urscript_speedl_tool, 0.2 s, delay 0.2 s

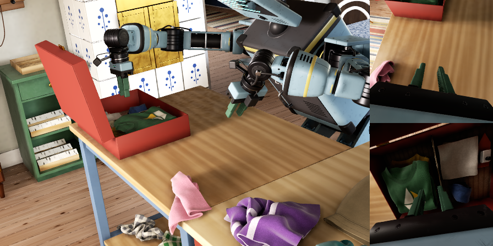R -300 630 1907, 0 99 -10, -50 9 86, 31. L 85 614 1551, -41 81 42, 85 17 49, 30. Base. Camera 791, -4 38 93, 99 11 0

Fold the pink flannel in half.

speedl(in_tool([0.000, 0.000, 0.000, 0.00, 0.00, 0.00]), a=5) # right
rq_move(183) # right
speedl(in_tool([0.000, 0.000, 0.000, 0.00, 0.00, 0.00]), a=5) # left
rq_move(186) # left
set_base([-0.028, 0.091, 0.00])
